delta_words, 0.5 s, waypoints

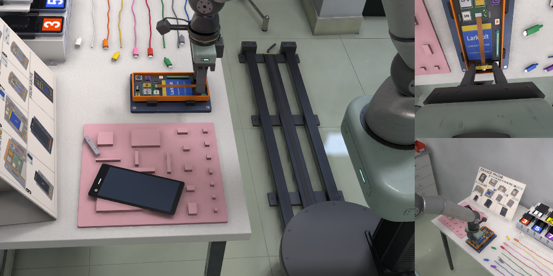R 53 881 1022, 0 100 0, -10 0 100, 39. Camera 918, 6 72 69, 100 -8 0

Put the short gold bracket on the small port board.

R down 4 tipaway 0 close 2
